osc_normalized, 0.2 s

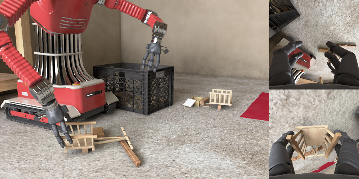R 431 -395 92, 7 44 -90, -61 73 31, 114, tips 18 -65 148, 18 65 148, -18 60 148, -18 -58 148. L 547 167 321, -18 -22 -96, 77 -64 0, 66, tips 18 41 146, 18 -41 146, -18 -41 147, -18 40 146. Camera 1240 -1190 511, -49 85 -20, 86 50 -1

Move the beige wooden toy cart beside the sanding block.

[-0.038, 0.002, -0.040, -0.044, -0.148, -0.002, -0.57, 0.000, 0.000, 0.000, 0.000, 0.000, 0.000, 0.000, 0.000, 0.000, 0.000, 0.000, 0.000, 0.000, 0.000, 0.000, 0.000, 0.000, 0.000, -0.05, 0.000, 0.000, 0.000, 0.000, 0.000, 0.000, 0.000, 0.000, 0.000, 0.000, 0.000, 0.000]
